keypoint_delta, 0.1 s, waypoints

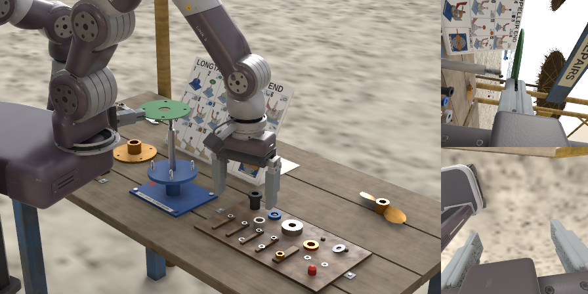R 44 608 1112, 0 100 0, 87 0 -50, 94. L -214 696 1706, 86 1 51, 1 -100 0, 2. Base. Camera 945, 0 42 91, 100 0 0

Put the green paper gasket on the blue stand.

R499500501501499499501499499 L516505492499503500499494501 B500499500
